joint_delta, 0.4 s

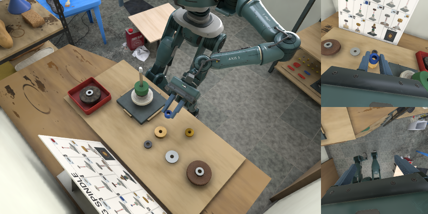R joints 121 51 -95 116 -64 98 -114, 369 -194 260, 0 0 -100, 0 -100 0, 110. L joints 80 68 -91 111 27 -47 -109, 592 328 138, 86 3 -50, 3 -100 0, 27. Torso joints 395. Base. Camera 975 597 857, -44 -35 -83, -66 75 3

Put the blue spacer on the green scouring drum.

R501500501498501501499500 L608448516567610386460492 T499 B500500500
